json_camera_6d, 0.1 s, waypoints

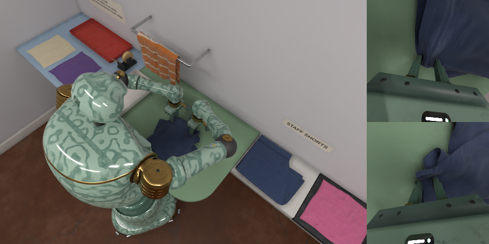R 58 50 1259, -15 58 80, -65 55 -53, 28. L -55 -25 1304, -4 62 78, -64 58 -50, 32. Base. Camera 1129, -1 -51 -86
{"right": {"position": [0.058, 0.050, 1.259], "rotation": [0.744, 0.600, -0.293, -0.650, 0.549, -0.526], "gripper": 0.028}, "left": {"position": [-0.055, -0.025, 1.304], "rotation": [0.769, 0.521, -0.371, -0.638, 0.585, -0.500], "gripper": 0.032}, "base": [0.000, 0.000, 0.000]}

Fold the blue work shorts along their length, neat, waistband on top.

{"right": {"position": [0.058, 0.052, 1.262], "rotation": [0.745, 0.596, -0.300, -0.651, 0.550, -0.523], "gripper": 0.025}, "left": {"position": [-0.056, -0.024, 1.307], "rotation": [0.769, 0.522, -0.369, -0.637, 0.575, -0.515], "gripper": 0.029}, "base": [0.000, 0.000, 0.001]}
